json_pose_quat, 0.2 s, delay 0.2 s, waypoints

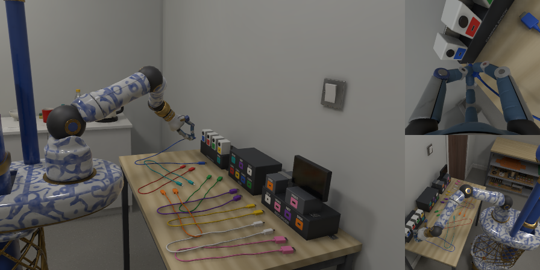R 628 395 97, 72 -3 -70, -70 1 -72, 5, tips 0 -7 142, 12 2 144, -13 1 144. Base. Camera 59 -1050 547, 38 88 -27, 92 -39 4
{"arm": {"position": [0.628, 0.395, 0.097], "rotation": [0.268, -0.644, 0.659, -0.283], "gripper": 0.005, "thumb": [0.000, -0.007, 0.142], "index": [0.012, 0.002, 0.144], "middle": [-0.013, 0.001, 0.144]}, "base": [0.000, 0.000, 0.000]}

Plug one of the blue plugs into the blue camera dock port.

{"arm": {"position": [0.650, 0.396, 0.091], "rotation": [0.272, -0.644, 0.657, -0.282], "gripper": 0.000, "thumb": [0.000, -0.005, 0.141], "index": [-0.002, -0.001, 0.137], "middle": [0.003, -0.001, 0.137]}}
